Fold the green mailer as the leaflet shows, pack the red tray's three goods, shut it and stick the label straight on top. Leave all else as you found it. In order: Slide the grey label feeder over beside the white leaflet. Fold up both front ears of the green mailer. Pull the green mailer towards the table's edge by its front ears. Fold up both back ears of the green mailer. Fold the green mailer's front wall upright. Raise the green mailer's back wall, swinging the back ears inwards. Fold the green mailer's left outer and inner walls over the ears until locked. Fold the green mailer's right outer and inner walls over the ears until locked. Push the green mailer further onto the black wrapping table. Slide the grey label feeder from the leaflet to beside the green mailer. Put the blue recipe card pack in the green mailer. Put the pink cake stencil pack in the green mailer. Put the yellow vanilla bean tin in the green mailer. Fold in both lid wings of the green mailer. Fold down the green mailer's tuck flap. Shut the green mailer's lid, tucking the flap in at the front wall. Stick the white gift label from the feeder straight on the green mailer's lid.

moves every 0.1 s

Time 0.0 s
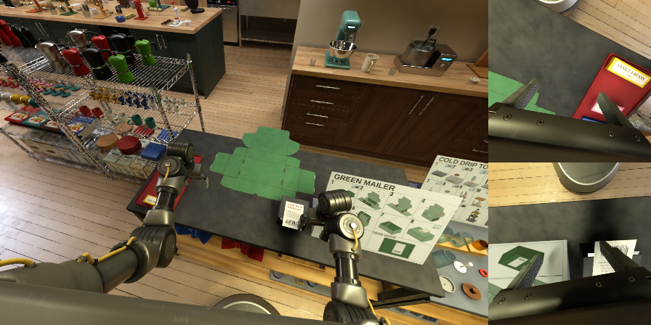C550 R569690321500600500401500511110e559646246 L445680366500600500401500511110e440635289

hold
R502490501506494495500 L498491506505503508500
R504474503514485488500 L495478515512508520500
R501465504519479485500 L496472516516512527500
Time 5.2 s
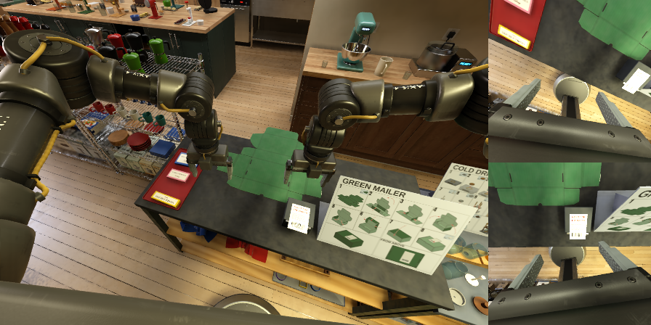C550 R548633337500600500599500489106e601540313 L474633345500600500599500489106e421540335

R497500500 L497500500 B500500544
R498500500 B500500550
B500500557
B500500563
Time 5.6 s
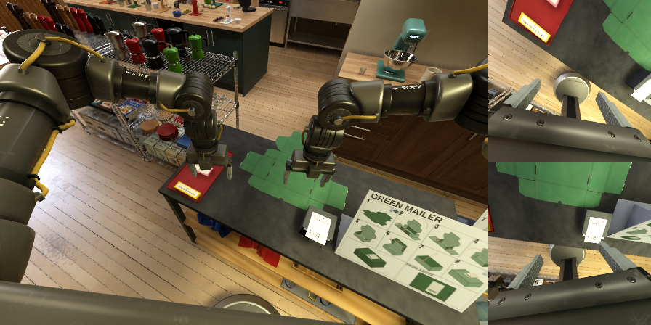C550 R548633337500600500599500489106e601540312 L474633345500600500599500489106e422540336

B500500568
B500500573
B500500576
R499500500 L499500499 B500500579
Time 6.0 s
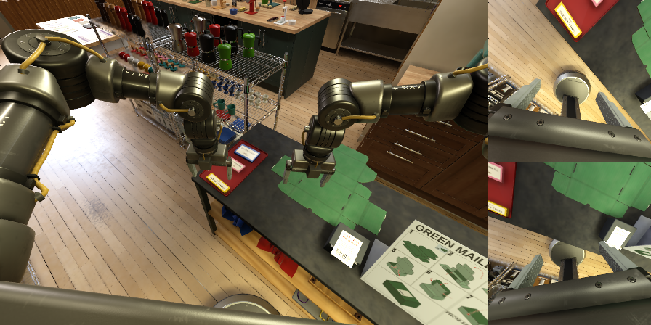C550 R548633337500600500599500489106e602540312 L474633345500600500599500489106e423540336

B500500580
B500500582
R499499499 B500500580
B500500579
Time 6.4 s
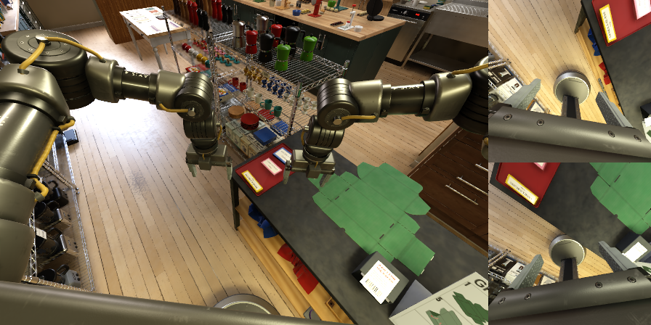C550 R548633337500600500599500489106e602541312 L474633345500600500599500489106e423540336

B500500577
B500500574
B500500570
R501500499 B500500565
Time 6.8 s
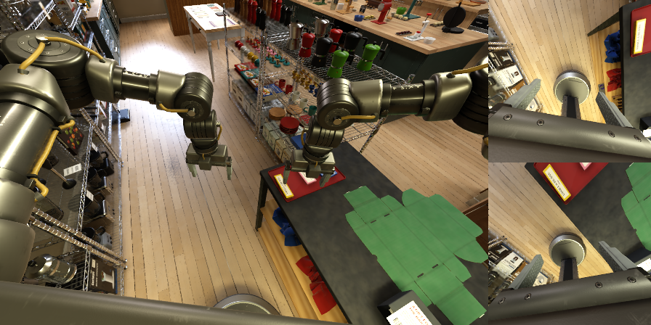C550 R548633337500600500599500489106e602540312 L474633345500600500599500489106e422540336

B500500559
B500500552
B500500546
R502500499 B500500539
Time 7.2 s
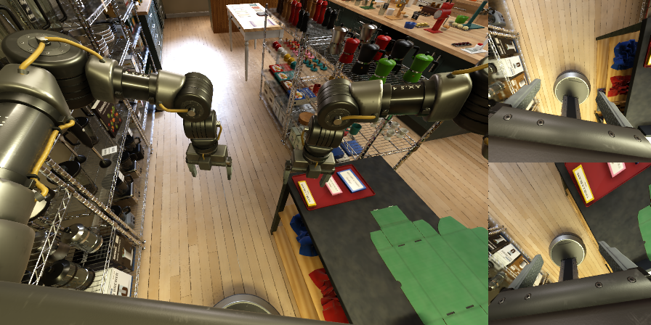C550 R548633337500600500599500489106e601541313 L474633345500600500599500489106e421540335

L501500500 B500500530
B500500522
L502500500 B500500513
R502500500 B501500505
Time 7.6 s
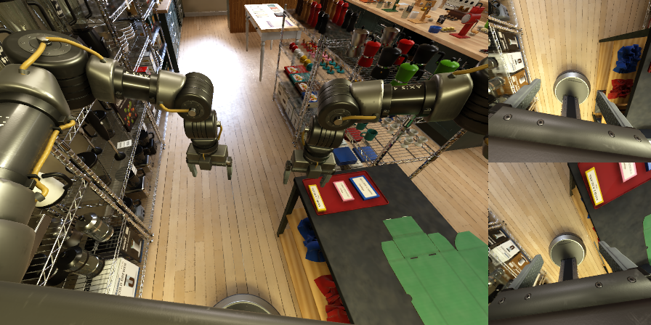C550 R548633337500600500599500489106e600541315 L474633345500600500599500489106e420541334

L502499500 B509500501
B522500499
B535500499
B545500499
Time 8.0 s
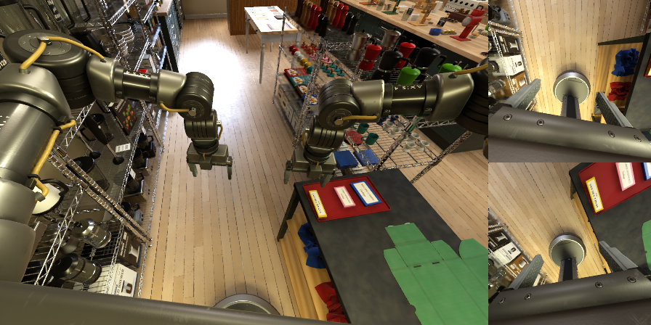C550 R549633338500600501599500489106e599541314 L474633346500600501599500489106e419541334

B551500499
R500501503 L500502503 B552500499
B548500500
B540500500
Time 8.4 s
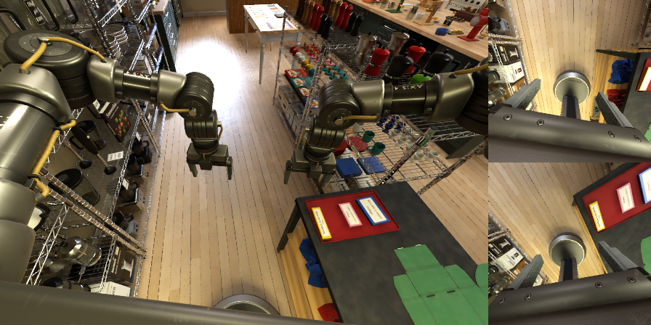C550 R548634337500600500599500489106e599540311 L474634345500600500599500489106e419540331

B528500500
B514500500
B504500497
B500500491
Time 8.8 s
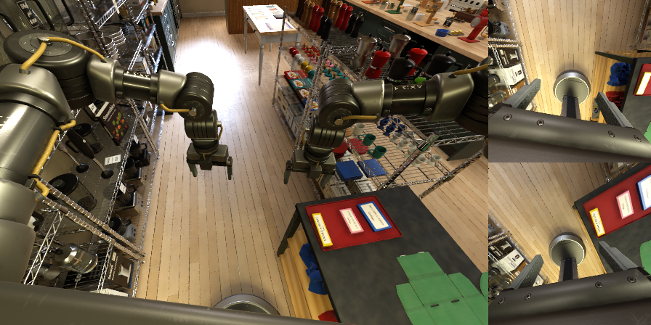C550 R549633337500600500599500489106e600540314 L474633345500600500599500489106e419540333

B499500483
B499500476
B500500468
R502501501 L502501502 B500500460
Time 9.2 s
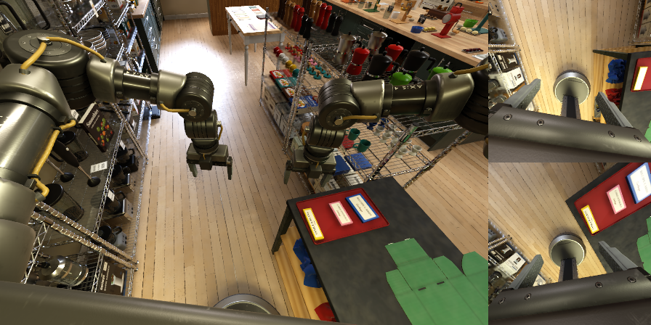C550 R549633337500600500599500489106e598540316 L474633345500600500599500489106e418540333

B500500453
B500500447
R501499498 L501498498 B500500442
L501499499 B500500437
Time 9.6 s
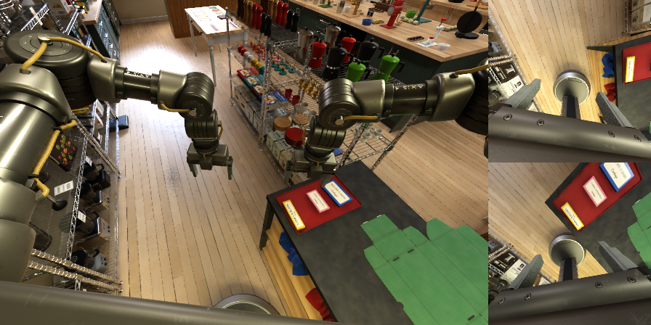C550 R549633337500600500599500489106e598540317 L474633346500600500599500489106e417540333

R501500500 L501500500 B500500432
B500500428
L501500500 B500500423
R501500499 B500500422
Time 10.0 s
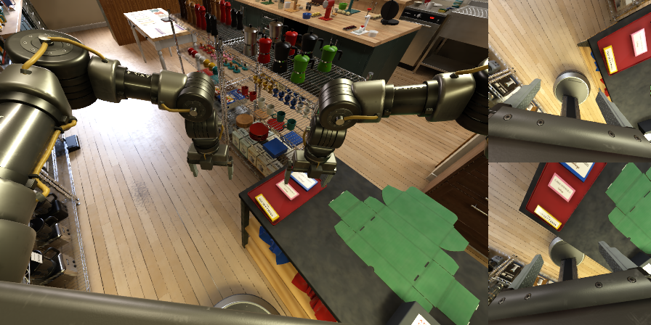C550 R549633337500600500599500489106e597540317 L475633345500600500599500489106e416540331

B500500419
B500500417
B500500418
B500500418
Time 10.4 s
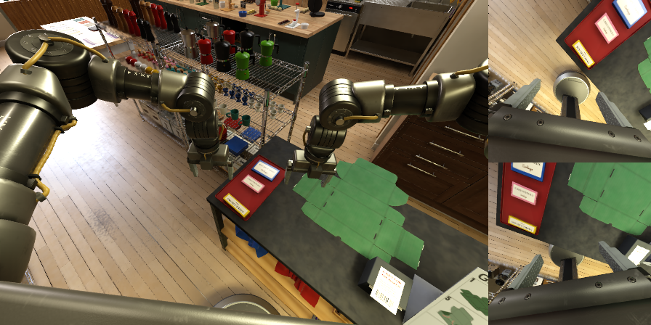C550 R549633337500600500599500489106e597541318 L474633345500600500599500489106e416540332

B500500420
B500500421
B500500423
B500500426
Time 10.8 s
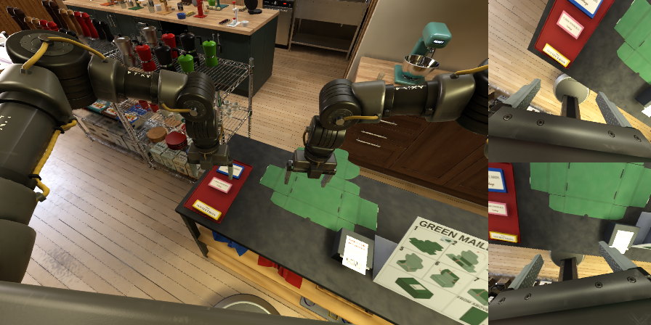C550 R549633337500600500599500489106e597541317 L474633346500600500599500489106e417540332

B500500431
B500500435
B500500441
B500500446
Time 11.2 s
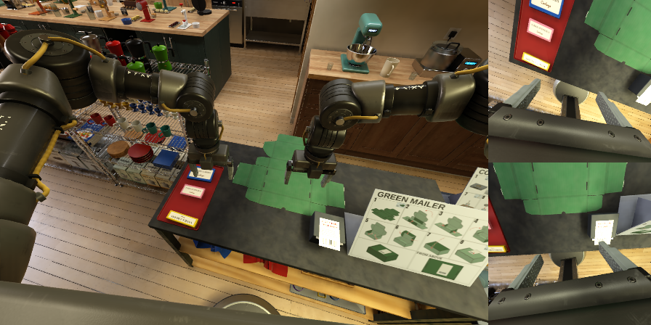C550 R549633337500600500599500489106e598541317 L474633346500600500599500489106e417540333

B500500452
B500500460
L498500500 B500500467
R498500500 B500500474
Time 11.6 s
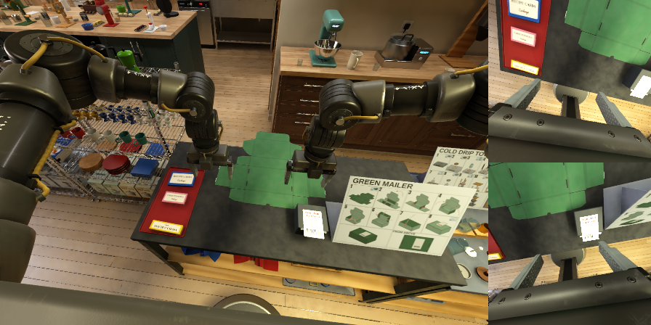C550 R549633337500600500599500489106e599541316 L474633346500600500599500489106e418540333

B500500482
R498499500 L498500499 B500500490
hold
hold
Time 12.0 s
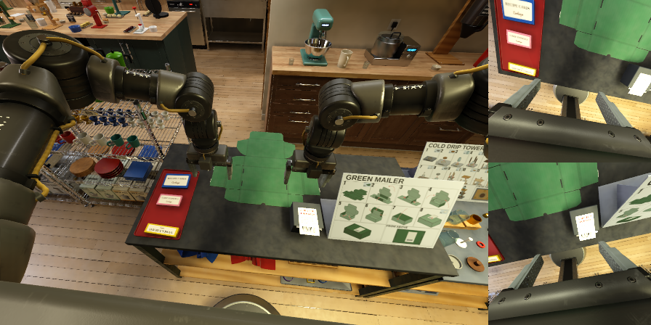C550 R548633337500600500599500489106e600540315 L474633345500600500599500489106e419541334

hold
R500500500
hold
hold
hold
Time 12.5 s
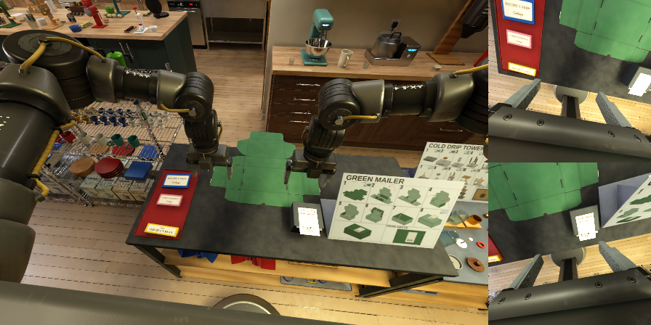C550 R549633337500600500599500489106e600540315 L474633345500600500599500489106e419541334

R500502500 L500502500
R500507500e500507500 L500507500e500507500
R500513500e500513500 L500513500e500513500
R500518500e500518500 L500518500e500518500
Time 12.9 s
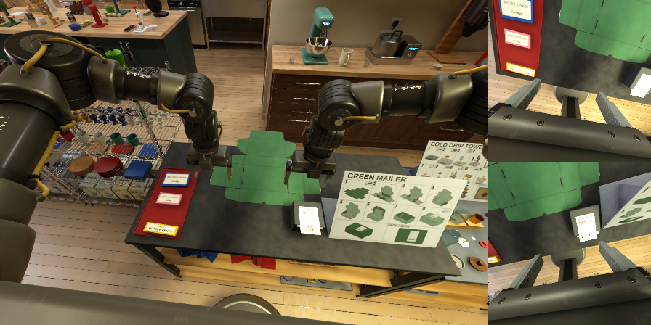C550 R549634337500600500599500489106e600540315 L474634346500600500599500489106e419540334

R500522500e500522500 L500522500e500522500
R500526500e500525500 L500526500e500525500
R500525500e500524500 L500525500e500524500
R500523500e500523500 L500523500e500523500
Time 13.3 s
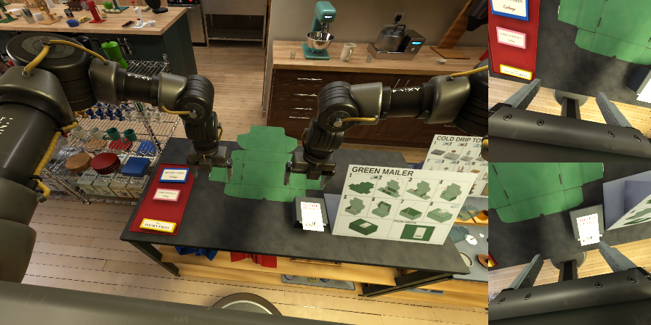C550 R549635337500600500599500489106e600540315 L474635345500600500599500489106e419540334

R499523500e500523500 L500523499e500523500
R500522500e500523500 L500522499e500523500
R500521500e500522500 L500521500e500522500
R500521499e500521500 L500521500e500521500
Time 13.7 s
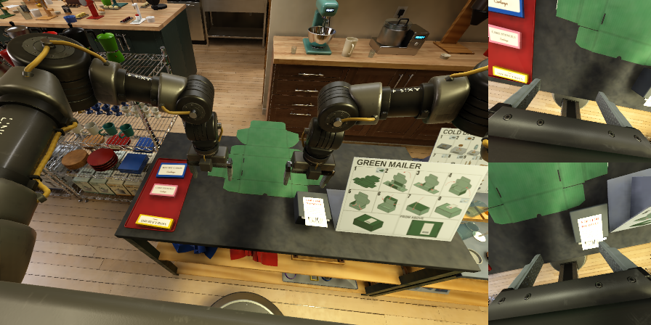C550 R549635337500600500599500489106e600541315 L474635345500600500599500489106e419541334

R500521499e500521500 L500521500e500521500
R500520500e500521500 L500521500e500521500
R500520500e500520500 L500520500e500520500
R500519500e500519500 L500519500e500519500
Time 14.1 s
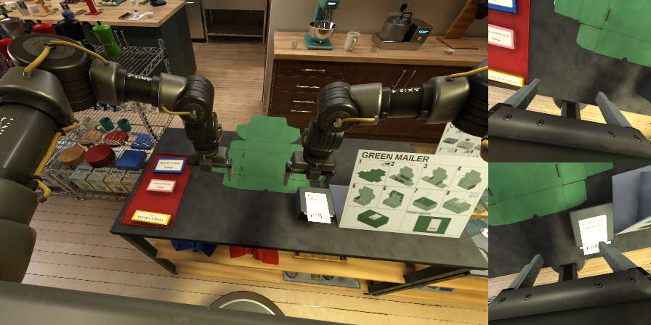C550 R549635337500600500599500489106e600541315 L474635345500600500599500489106e420541334

R500519500e500519500 L500519500e500519500
R500519500e500519500 L500519500e500519500
R500519500e500519500 L500518499e500519500
R500518500e500518500 L500517499e500518500
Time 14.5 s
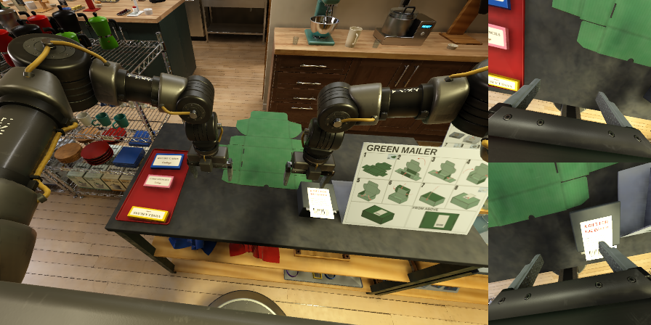C550 R549635337500600500599500489106e600541315 L474635345500600500599500489106e420541334

R500515499e500516500 L500515500e499516499
R500510499e501513499 L500511500e499513499
R500504500
hold
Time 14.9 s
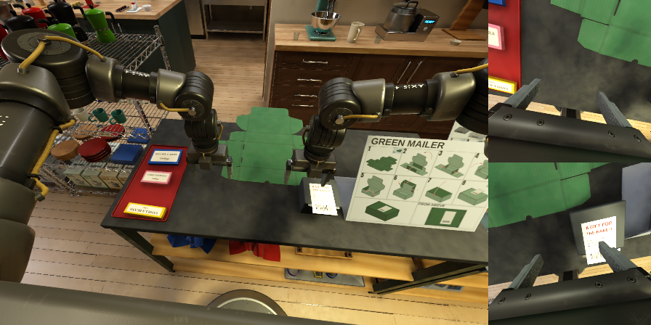C550 R549633337500600500599500489106e600540314 L474633345500600500599500489106e419540334

hold
hold
hold
R514504515499500500500
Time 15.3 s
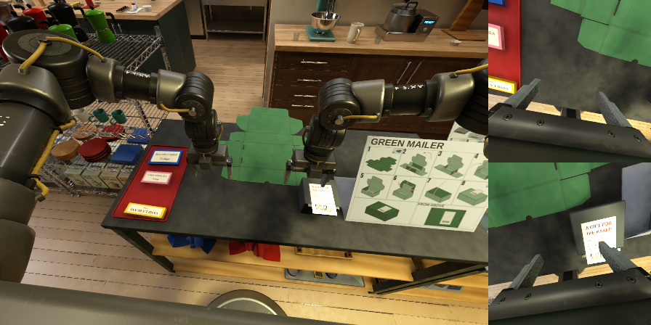C550 R549633338500600500599500490106e600540315 L474633345500600500599500489106e419540334

R528507531498500500500
R535508537497500500500
R535510536497500500460
R528518531498500500460
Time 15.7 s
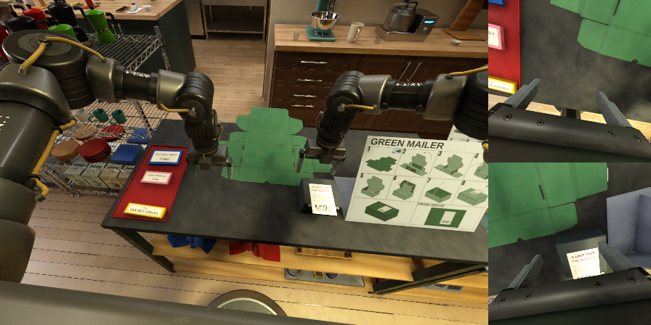C550 R564637353500600495599500489099e601543314 L474633345500600500599500489106e419540334

R521528523499499500460
R512539512500499500468
R504545504
R500544499
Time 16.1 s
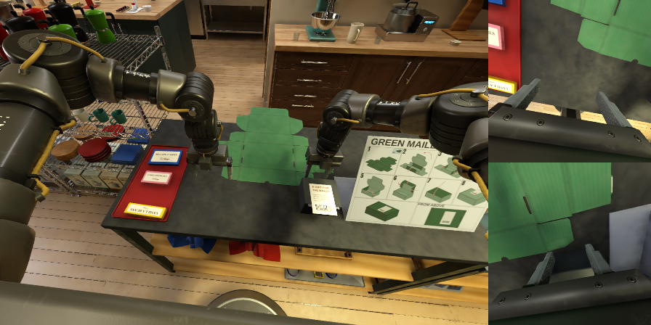C550 R568654358499600494600500490060e598554316 L474633345500600500599500489106e419540334

R499535497
R499521494
R498509490
R498503485e509498497
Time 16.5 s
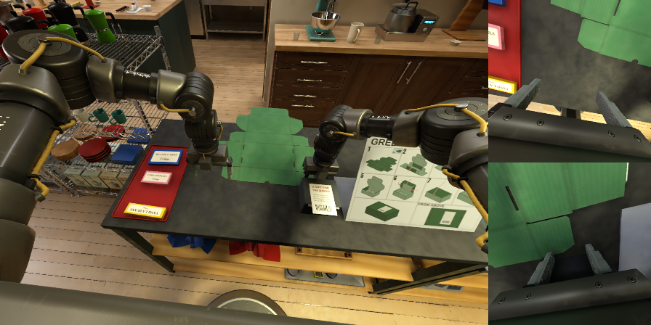C550 R568662355500600495600500490060e598561316 L474633345500600500599500489106e419540334

R498501480
R499500475
R498501470
R498500471
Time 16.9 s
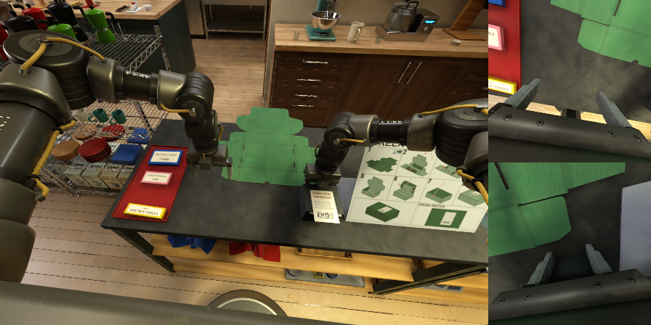C550 R567663346500600497600500490060e603560313 L474634345500600500599500489106e419541334

R498500471
R498500473
R497500474
R497500473
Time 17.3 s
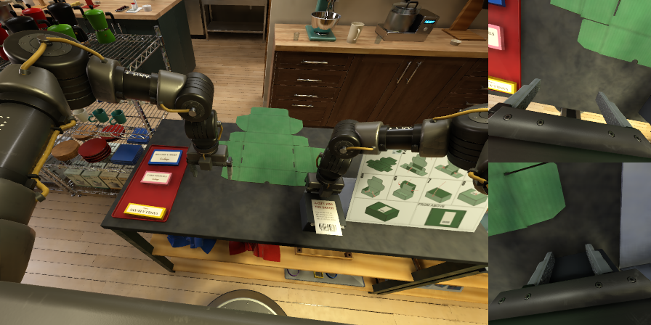C550 R566662337500600497600500490060e608560311 L474634345500600500599500489106e419541334

R497500472
R498500472
R498500472
R498500473
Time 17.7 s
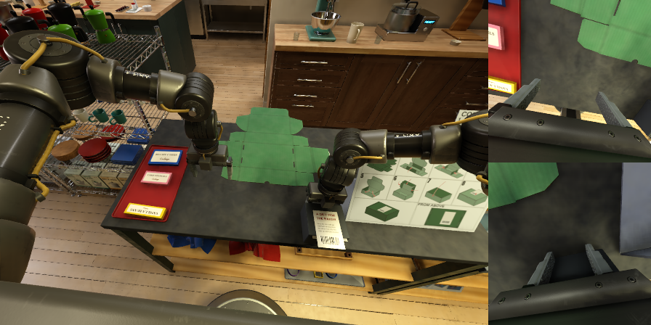C550 R565662327500600497600500490060e612561309 L474633345500600500599500489106e419541334

R498500474e504498498
R499500481498500500500e502499499
R499496491
R500476501
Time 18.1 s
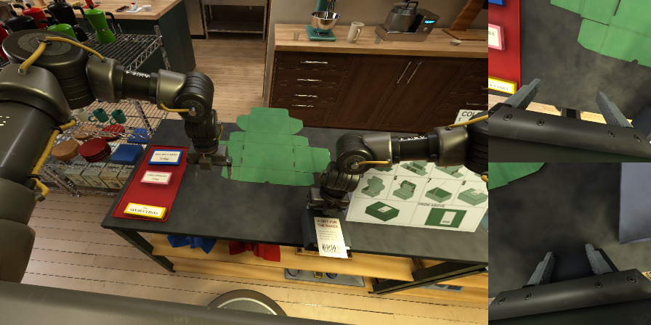C550 R564661323500600496599500490060e613560308 L474633345500600500599500489106e419540334

R501456507
R501448507
R500454504
R500468502
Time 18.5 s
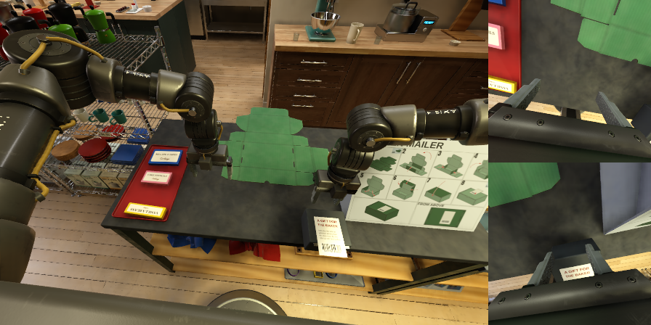C550 R565641326499600496599500490060e615547308 L474633345500600500599500489106e419541335

R500481502
R500492501e498490500
R500497500e499494500 L500500500
hold
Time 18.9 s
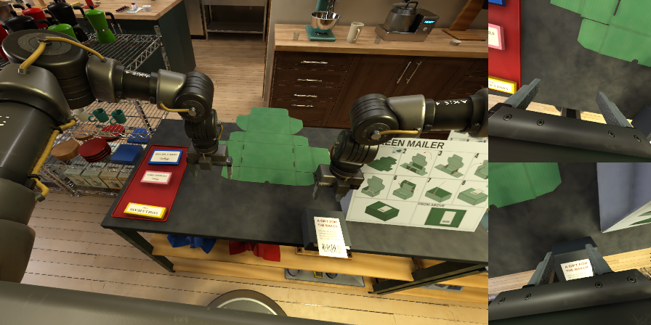C550 R565637326499600495599500490060e615542307 L474633345500600500599500489106e419540334

hold
R493500494500514500500
R486500489501529499500
R483500487501534499500
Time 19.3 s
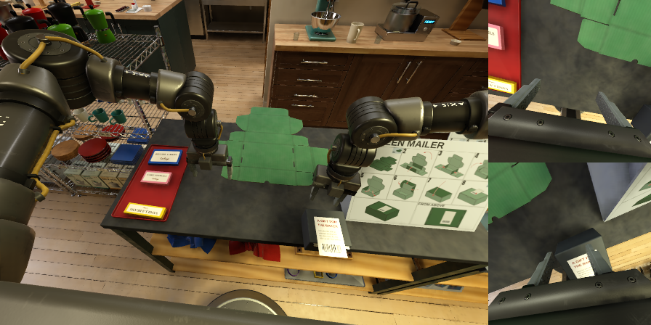C550 R561637323499600496593499464060e614543308 L474633345500600500599500489106e419540334

R482499487501534499500
R483500487500535499500e490500506
R483500487500534499500e484491508
R484500487501534499500e483491508
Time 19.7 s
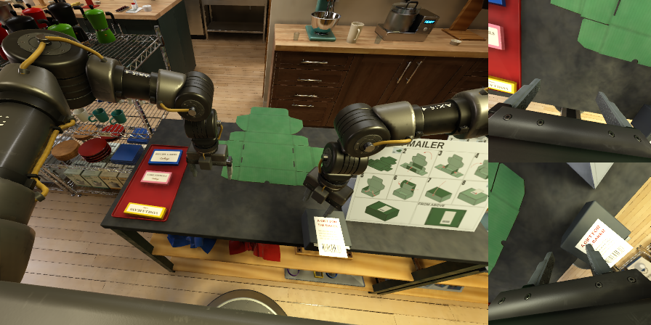C550 R553637317499600498563499423060e609543310 L474633345500600500599500489106e419541334

R484499487501534499500e486497507
R484500487500535499500e485502507
R483501488501535499500e482503508
R483507487501535499500e481509509
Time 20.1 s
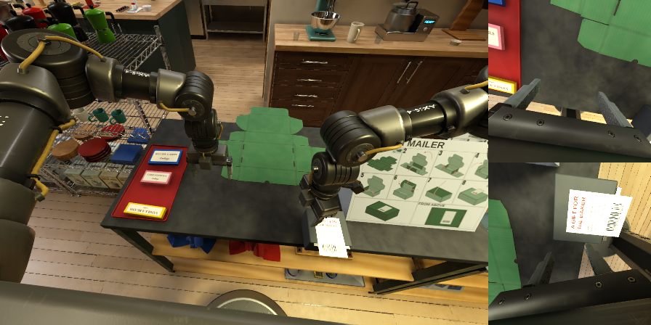C550 R546637312500600500516500401060e602542314 L474633345500600500599500489106e419540334

R485515487500532499500e481516509
R490531492500521500500e487527507
R496544497500509500500e492537504 Le500499500
R501544499e498538500
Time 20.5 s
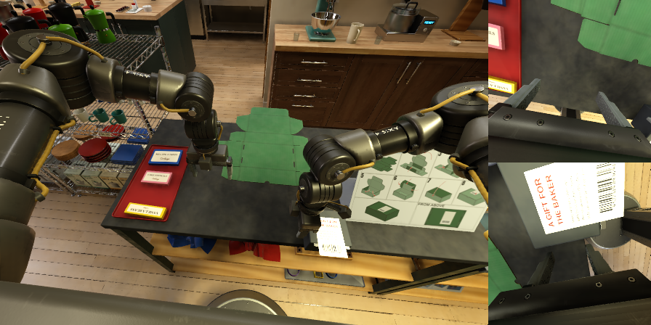C550 R543652309500600499490499400060e596554317 L474633345500600500599500489106e419540334

R505536499e503531497
R508522499e507517496
R510510498
R513503497
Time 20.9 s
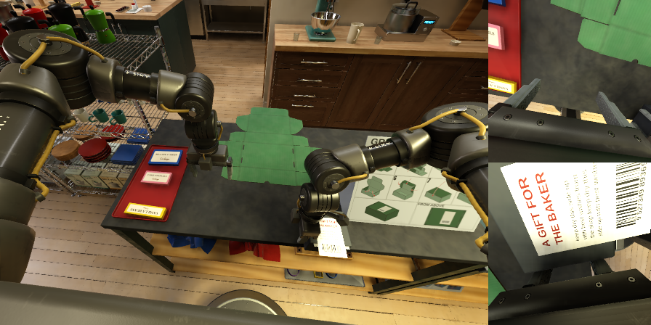C550 R546661309500600500490500400060e599563316 L474633345500600500599500489106e420540334

R516501495
R521501494e521503491
R522501494e523506489
R517501495500501500500e516504492 L503499499
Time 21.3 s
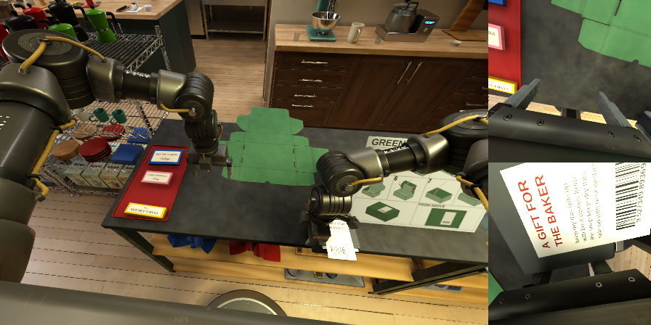C550 R553661307500600500491500400060e606564312 L474633345500600500599500489106e420540334

Re507499497
hold
hold
R515501497
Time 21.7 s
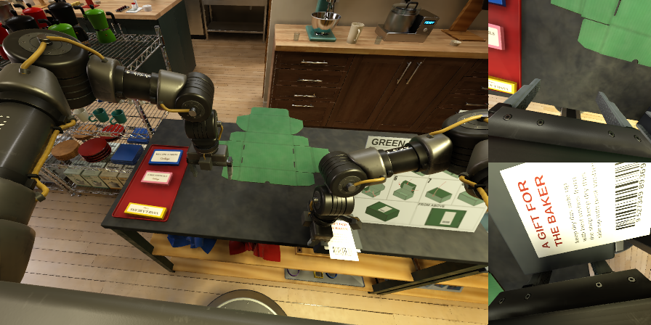C550 R554661306500600500490500400060e607563312 L474633345500600500599500489106e420540334

R526501496
R534501496500500500500
R534501497
R533501497
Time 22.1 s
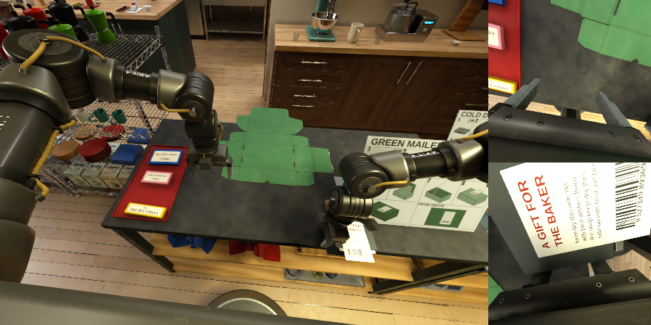C550 R565661305500600500491500400060e617563306 L474633345500600500599500489106e420540334

R532501497 L500500500
R533501496
R533501496
R534501496
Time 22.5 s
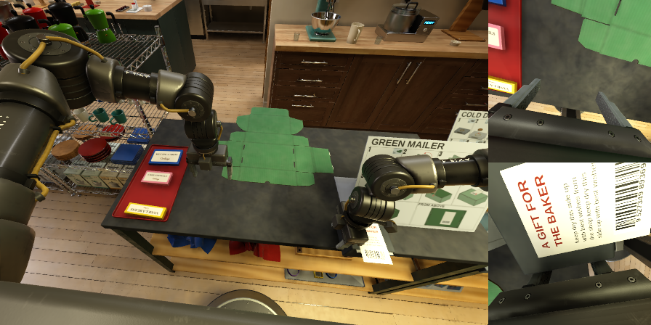C550 R577661304500600500491500400060e629562297 L474633345500600500599500489106e420540334

R533501496
R533501496
R532501497e522494476
R533501497
